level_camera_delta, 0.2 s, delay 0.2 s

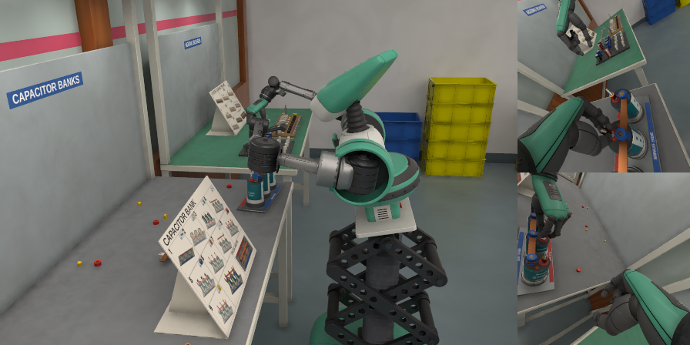R -26 561 2036, -1 100 0, -87 -1 -49, 16, tips 15 25 124, 15 69 125, 6 44 74, -10 40 66, -21 39 59. L -20 637 1770, 1 100 1, 25 0 -97, 4, tips 15 -36 124, 24 -54 126, 6 -56 126, -10 -43 56, -22 -42 51. Base. Camera 784, -1 36 93, 100 3 0

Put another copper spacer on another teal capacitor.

R500500500500500500501t500500500i500500500m500500500r500500499l500500500 L499510500500500500496t501489496i498507497m500505498r500501500l501501501 B500500500
